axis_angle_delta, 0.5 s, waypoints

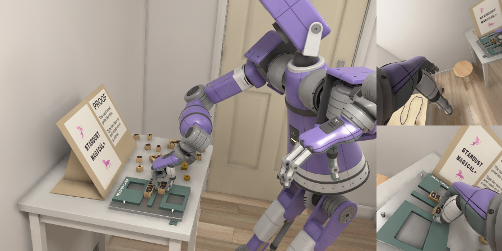R 438 -134 38, 0 0 -100, 87 -50 0, 10, tips 15 29 124, 16 63 126, 7 45 63, -10 44 56. L 269 359 363, 0 0 -100, -98 17 0, 96, tips 15 12 123, 21 -106 124, 4 -106 125, -13 -107 122. Base. Camera 746 893 747, -32 -86 -40, -94 32 8

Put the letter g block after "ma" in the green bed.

right position: -0.2 0.1 0.1; gripper: 1.4; thumb: 0.0 -0.3 0.0; index: 0.0 0.3 0.1; middle: 0.0 0.0 0.0; ring: 0.0 0.0 0.0
left position: 0.0 0.0 0.0; index: 0.0 0.0 0.0; middle: 0.0 0.0 0.0
